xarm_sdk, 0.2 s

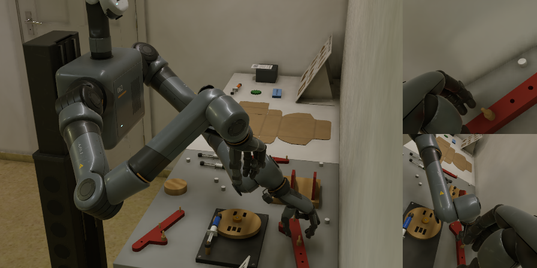R 533 -272 302, 0 0 -100, 33 94 0, 30, tips 17 23 123, 26 70 125, 6 70 124, -13 40 67. L 666 -104 47, -1 0 -100, -98 -21 1, 39, tips 17 -19 123, 26 -75 124, 6 -75 125, -13 -41 66. Base. Camera 721 -1365 907, -24 88 -41, 97 25 -1
right.set_servo_cartesian([533.3, -272.5, 301.7, 179.9, -0.2, 160.6])
right.set_gripper_position(269)
right.move_thumb(17.0, 23.0, 123.3)
right.move_index(25.6, 70.1, 124.7)
right.move_middle(5.6, 69.6, 124.1)
right.move_ring(-13.1, 40.2, 66.7)
left.set_servo_cartesian([666.1, -103.5, 47.1, 179.7, 0.1, -78.0])
left.set_gripper_position(346)
left.move_thumb(16.6, -19.1, 123.4)
left.move_index(26.1, -74.6, 124.5)
left.move_middle(5.6, -74.6, 124.6)
left.move_ring(-13.2, -40.8, 66.5)
base.move(0.0, 0.0, 0.0)

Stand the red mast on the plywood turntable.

right.set_servo_cartesian([533.3, -272.4, 301.6, 180.0, -0.2, 160.6])
right.move_thumb(16.7, 22.6, 123.1)
right.move_index(25.7, 70.1, 124.7)
right.move_ring(-13.3, 40.7, 66.5)
left.set_servo_cartesian([665.9, -102.7, 37.9, 180.2, 0.3, -78.0])
left.set_gripper_position(325)
left.move_thumb(16.6, -22.1, 123.4)
left.move_index(26.1, -73.6, 124.5)
left.move_middle(5.6, -73.6, 124.6)
left.move_ring(-13.1, -41.0, 66.6)
base.move(0.1, 0.0, 0.0)
